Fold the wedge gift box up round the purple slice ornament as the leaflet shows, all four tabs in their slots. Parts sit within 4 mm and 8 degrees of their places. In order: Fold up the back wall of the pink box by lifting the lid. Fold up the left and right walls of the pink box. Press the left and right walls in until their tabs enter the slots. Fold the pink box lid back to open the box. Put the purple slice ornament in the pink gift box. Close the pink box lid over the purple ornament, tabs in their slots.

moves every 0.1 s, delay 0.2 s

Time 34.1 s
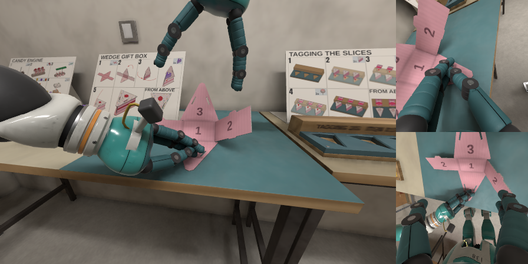C522 R505497315474596510597526498126t500425645i512574647m488574647e595436298 L501536301576553538508550414000t500475640i512477656m488477657e387501251 E488522

R497503504499503497500 Lm500507499
R494505507499506495500 Lt500495494i500509499m500505500
R490507510498509494500 Lt500494495m500506500
R487509514498511492500 Li500509498
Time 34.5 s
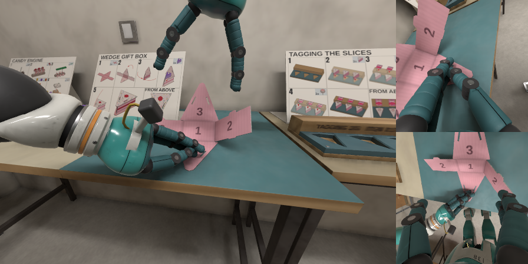C522 R505497316477597509597523495126t500425645i512574647m488574647e593436299 L501536301576553538508550414000t500475640i512476657m488476657e387501251 E488522

R485511516497513490500e460497510 Lt500489491m500508500
R484511517497513489500e458496508 Lt500493494
R484511518497514489500e457500507 Lt500491493i500510499m500511499
R485512518497514489500 Lt500493495i500510499m500513498
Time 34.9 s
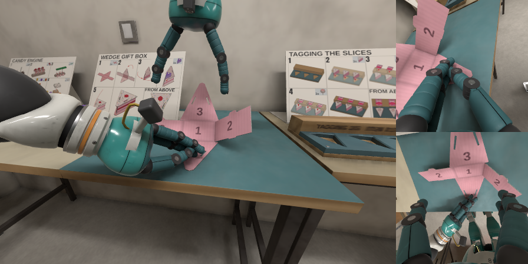C522 R499502322492599508597510477126t500425645i512574647m488574647e580436304 L501536301576553538508550414000t500476640i512477657m488475658e387501251 E488522

R485513518497514489500 Lt500490492i500507500m500515497
R484511518498513489500 Lt500490493i500508500m500516496
R484512518497513489500 Lt500489492i500508500m500517496
R484515517497514489500 Lt500493495i500507499m500519496
